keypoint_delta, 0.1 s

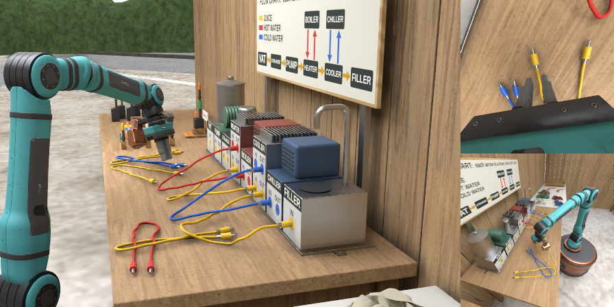R -237 473 1846, 26 95 -17, -54 0 -84, 18. Base. Camera 536, 0 24 97, 100 1 0

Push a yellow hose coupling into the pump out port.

R503509498 B500500500
